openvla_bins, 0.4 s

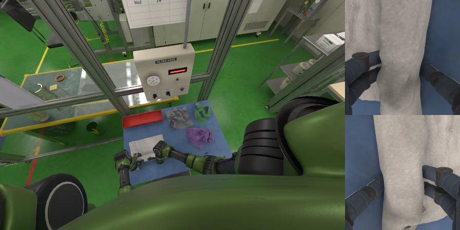R -125 328 954, -29 22 93, -21 -96 16, 40, tips 0 -28 145, 12 29 147, -12 28 147. L -259 356 939, 15 12 98, 23 96 -15, 40, tips 0 28 145, 12 -29 146, -12 -29 147. Base. Camera 1823, 0 -47 -88

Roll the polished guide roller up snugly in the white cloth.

127 126 128 104 132 126 51 128 128 128 128 128 128 128 128 128 128 126 128 104 133 127 50 128 128 128 128 128 128 128 128 128 128 128 128
